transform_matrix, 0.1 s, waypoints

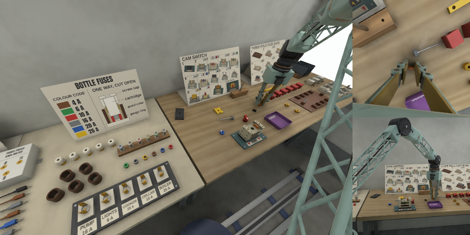R 916 -70 30, 0 0 -100, 18 -98 0, 22. Base. Camera 55 238 602, 65 24 -72, 35 -94 0
matrix: 0.984 0.177 -0.002 0.916 0.177 -0.984 0.002 -0.070 -0.001 -0.002 -1.000 0.030; gripper: 0.022
base: 0.000 0.000 0.000

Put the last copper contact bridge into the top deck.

matrix: 0.984 0.177 0.001 0.915 0.177 -0.984 0.001 -0.070 0.001 -0.001 -1.000 0.033; gripper: 0.018
base: 0.000 0.000 0.001
